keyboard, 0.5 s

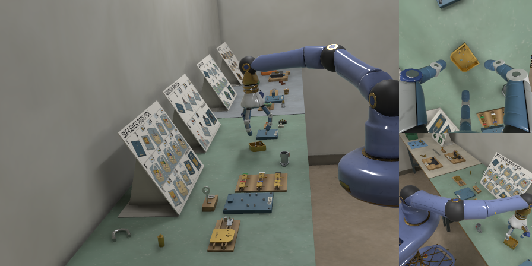R 167 528 1891, 3 100 -1, 51 -2 -86, 82, tips 0 -49 147, 42 24 147, -43 25 147. Base. Camera 617, -3 27 96, 99 10 0

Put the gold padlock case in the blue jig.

> a5 f30 w1 e4 x1
